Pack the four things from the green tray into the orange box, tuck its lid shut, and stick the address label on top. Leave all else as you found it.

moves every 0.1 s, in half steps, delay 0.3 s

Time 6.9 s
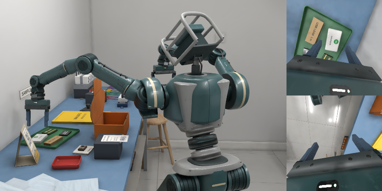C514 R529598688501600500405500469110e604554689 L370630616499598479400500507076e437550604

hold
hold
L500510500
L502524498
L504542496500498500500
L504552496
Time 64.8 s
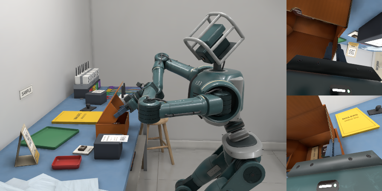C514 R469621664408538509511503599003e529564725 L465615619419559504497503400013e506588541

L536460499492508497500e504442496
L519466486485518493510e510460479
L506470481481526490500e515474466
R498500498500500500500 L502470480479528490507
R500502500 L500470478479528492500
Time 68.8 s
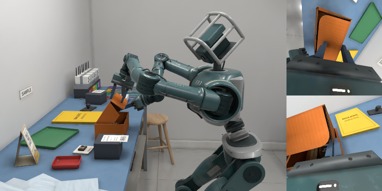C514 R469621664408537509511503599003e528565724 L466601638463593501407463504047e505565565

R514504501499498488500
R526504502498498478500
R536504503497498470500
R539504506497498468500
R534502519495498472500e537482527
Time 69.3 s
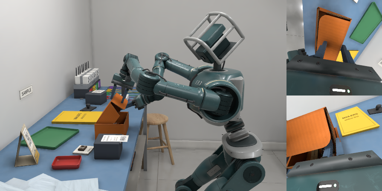C514 R470621664409541508511503599012e529563725 L467601638464593501407464504047e505566565

R525500550496498480500e561492554
R509498577494498484500e583510574
R477498579490496483500e579518567
R446498563488494479503e552512541
R421498540486492475500e508498503
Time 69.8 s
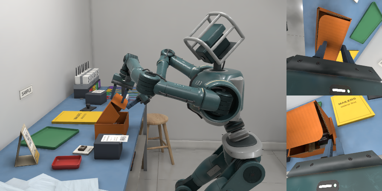C514 R479621669422562505510504599012e540559734 L467601638464593501407464504047e505566565

R405498515483492473505e470488477
R400498504483492473500
R400498504485492473507
R402496501485492473500
R407498497486492475504
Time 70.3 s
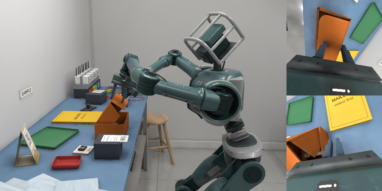C514 R463620683437577492506515599012e548560741 L467601638464593501407464504046e505566565

R417500474486492475500
R430504444486494475500
R456508414488494479500
R480510395491496485500
R492510394493496489500
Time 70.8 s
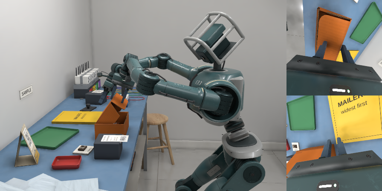C514 R437619682458588476504528596020e529565726 L467601638464593501407464504046e505566565

R495510402493496489500
R495506424495498492500
R497504452498500496500
R498502478
R499502492
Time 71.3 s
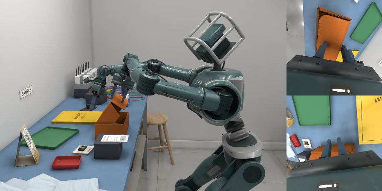C514 R431621656473590466505536593020e515571702 L467601638464593501407464504046e505566565

hold
hold
R498500502
hold
R500502496500500498500
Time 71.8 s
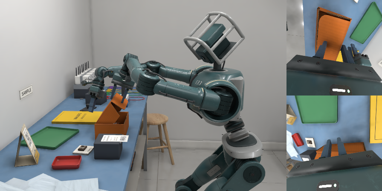C514 R430622649475590465505537593020e513572697 L467601638464593501407464504046e505566565

R503510488500498496500 L498506498500500502500
R507522473499496494500 L498510498501502506500
R512534457499496492500 L496516496501502508500
R517540450499496488500 L496518496501502510500
R526532459498494484500 L496518496501502510500
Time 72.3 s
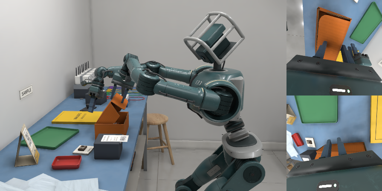C514 R430622648476591465505537593020e513572696 L467602638464593501407464504046e505566565

R532522475499494486500 L500516498501500510500
R527510489499496488500 L504516498501500510500
R520504498499498492500 L502518498501500510500
L500526498499500508500
L500534498
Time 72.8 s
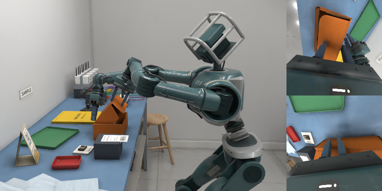C514 R437631637488592463505537593020e511577689 L467605638456590503411456506046e505567562

L504536498500498502500
L506538497
L508540497
L510536497500500500512
L512528497
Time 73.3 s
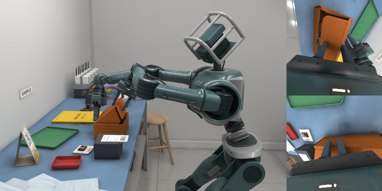C514 R439631637491592463505538592020e511577690 L468611637451587503413450506047e504570561

L512520497500500500522
L512514499
L508510499
L504508500
hold
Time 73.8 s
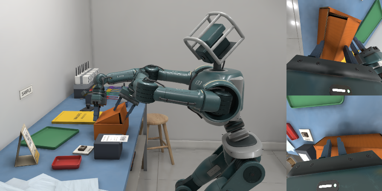C514 R439631637491592463505538592020e511577690 L471619637450586503414450506066e503573560

hold
L504512498
L506524497500502498500
L508532495
L506534495500502498500
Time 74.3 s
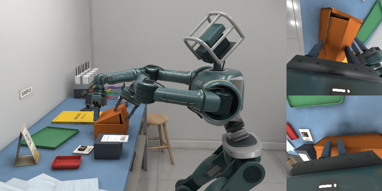C514 R439631637492593463506538593020e511577690 L472620637449586503414449506070e503573560

L504532496
L502528498
L502524498
L502518498
L502512498
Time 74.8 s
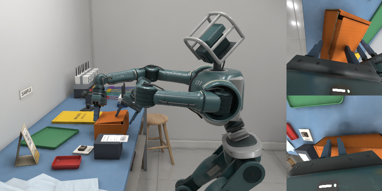C514 R439631637492593463506538593020e511577690 L474627637450586504414450507070e503577559

hold
hold
R498490500 L500490500
R494478501 L500472500
R495464507504500500500 L500444498
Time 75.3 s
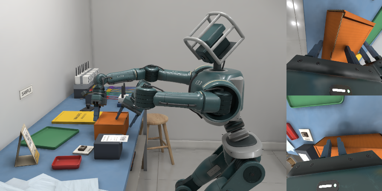C514 R439631637492592463506538593020e511577690 L474630636450586504414450507070e503579558

R498456518508500501504 L503426490498498502493
R506458544515500505500 L512436461493490511500
R518462565523502508507e517448549 L521460430486484517491
R526462580529502509500e527438556 L526482413482480520500e511466465
R528460584531502509500 L527492409482480522493e515468466
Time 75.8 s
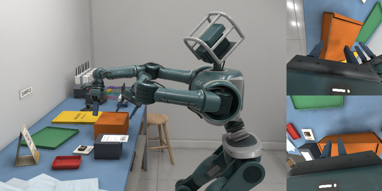C514 R438623640491594467505534594023e512573688 L475618634449586502414449506063e504573558

R526462582529502507500 L528498411482480522500e519452472
R523466572527502505503 L529500409482478522494e529430483
R517474553518502504500 L529498409482478522500e533422493
R511484533512502503500 L531496409482480522493e538420502
R506494518 L531496409482478522500e539424512
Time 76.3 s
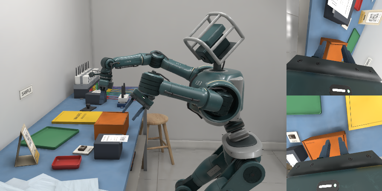C514 R445612662483598493505508600030e519558702 L482614610434572478426433501045e508563549

L531500409482478522494e530444517
L528512411482480522500e514474519
L520528420484480520500e501488532
L505552445487486513500e482512544
L490568475e468540539
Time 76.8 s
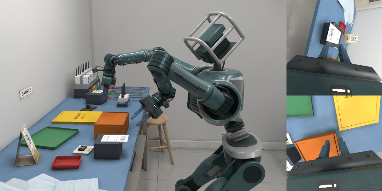C514 R447609668481598501506500600030e522554706 L490613585427551455443418500031e517543549

L487560491498498500500
L492536499
L496516500
L500506500
hold
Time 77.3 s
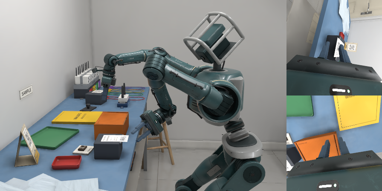C514 R447609668481598501506500600030e522554706 L490627575427541445450414502031e513548558

hold
L490498503
L480498504
L472500505
L469500507
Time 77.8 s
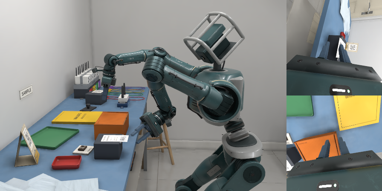C514 R447609668481598501506500600030e522554706 L489629575427541445449414502031e511550558

L471498507
L478498504
L488500501
L496500500
hold
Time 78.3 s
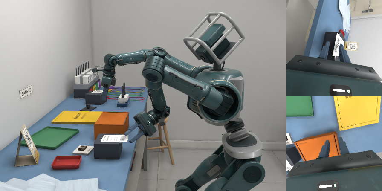C514 R447609668481598501506500600030e522554706 L482628577427541445449414502031e512550558

L500500500500500500469
hold
hold
hold
hold
hold
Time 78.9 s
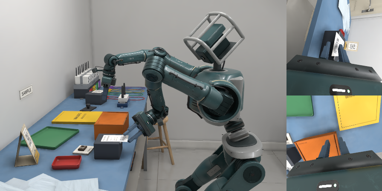C514 R447609668481598501506500600030e522554706 L481628577427541445449414502022e512550557

hold
hold
L500508500
L500498502
L498486502
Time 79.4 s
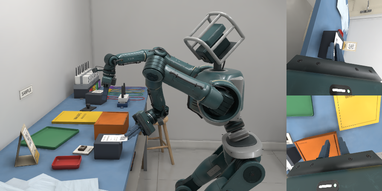C514 R447609668481598501506500600030e522554706 L481627577427540445451413502005e512549558

L498472502
L500460502
R500498500 L500430502
L498410502e551442465
L498400504e557442466
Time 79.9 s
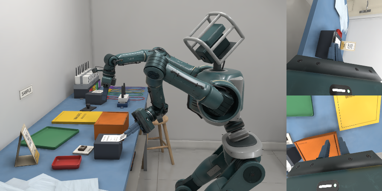C514 R447610668481598501506500600030e522554706 L480623577427540445451413502000e514546556

L499402514500502500500e552450477
L492424547
L482456580
L475480601500502500500
L476494605
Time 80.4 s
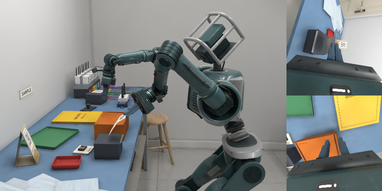C514 R447609668481598501506500600030e522554706 L480599578427541445449414502000e527532548

L476500603500502502500
L474500603
L474500605500504502500
L474500603
L474500603
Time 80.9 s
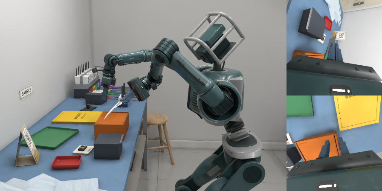C514 R447609668481598501506500600030e522554706 L475593604427541446449414503000e523533568

L473506601500504500500
L478526588
L483546570
L488548539e487552535
L493536513e485536511
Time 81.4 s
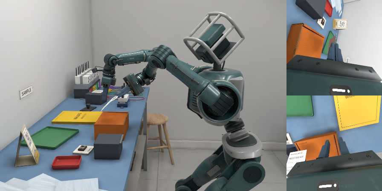C514 R447609668481598501506500600030e522554706 L468594633426542447449414504000e522543593

L498520500
hold
hold
hold
R499504488 L498514500
